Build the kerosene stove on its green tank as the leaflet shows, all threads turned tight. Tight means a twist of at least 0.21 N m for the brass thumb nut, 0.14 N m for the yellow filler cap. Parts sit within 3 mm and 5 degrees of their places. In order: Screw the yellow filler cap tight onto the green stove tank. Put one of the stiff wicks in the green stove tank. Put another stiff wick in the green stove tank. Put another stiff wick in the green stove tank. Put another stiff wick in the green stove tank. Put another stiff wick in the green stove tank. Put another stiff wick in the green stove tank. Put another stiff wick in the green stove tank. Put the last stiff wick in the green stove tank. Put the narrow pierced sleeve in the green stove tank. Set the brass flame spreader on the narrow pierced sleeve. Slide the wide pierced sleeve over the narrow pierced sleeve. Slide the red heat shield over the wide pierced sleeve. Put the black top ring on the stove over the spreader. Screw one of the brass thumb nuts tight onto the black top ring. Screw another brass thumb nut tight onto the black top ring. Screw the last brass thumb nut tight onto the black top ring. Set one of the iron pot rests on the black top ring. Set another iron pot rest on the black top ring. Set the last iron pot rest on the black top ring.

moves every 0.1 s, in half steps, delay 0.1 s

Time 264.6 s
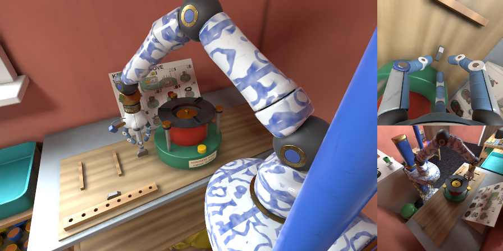C536 R449632401500600500464500593037t500474646i523514647m478513646e507519372

R501508501500496503500
hold
R500498500500500500500
R500500500
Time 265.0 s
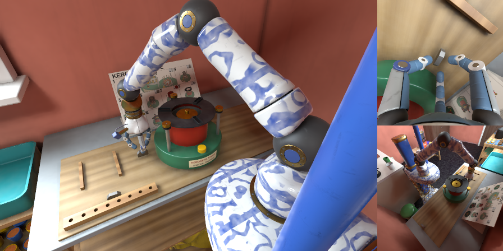C536 R449636401499600500457500590037t500474646i523514647m478513646e507521374

hold
hold
R500510500500498500500
R499522501500494500500
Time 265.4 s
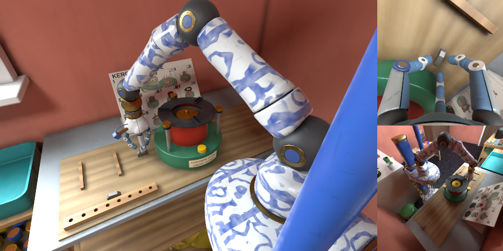C536 R449636401500600500457500590037t500474646i523514647m478513646e506521374

R499526501
R500522500
R501514499
R500506500
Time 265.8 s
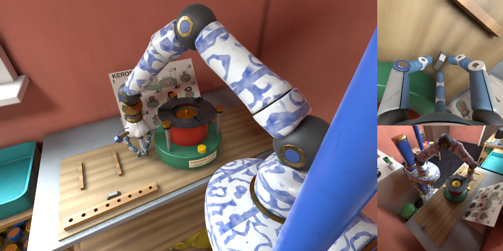C536 R449641401500600500455500589037t500474646i523514647m478513646e505524375

hold
Rt500502500i498498500m502499500
Rt500508500i493496500m507496500
Rt500512500i490494500m510494500
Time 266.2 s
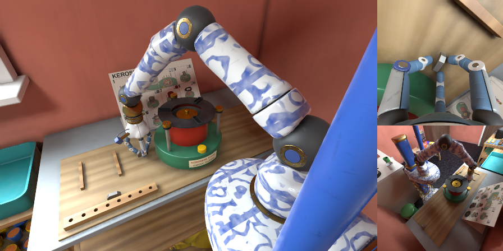C536 R449642401500600500455500589035t500474646i522513647m478513646e505524375

Rt500502499i497498499m503498499
Rt500507497i490494495m510494495
Rt500501500i497498500m503498500
Rt500505499i495497498m505497498
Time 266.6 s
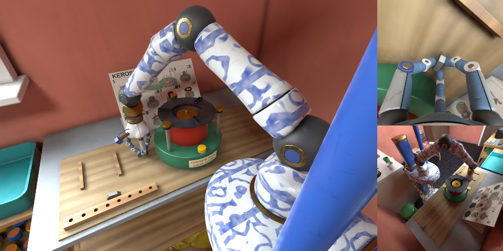C536 R449642401500600500455500589016t500482645i513508645m487508644e505524375

Rt500510496i491494495m509494495
Rt500516492i484489489m516489489
Rm514490491
Rt500516492i490490494m509490494
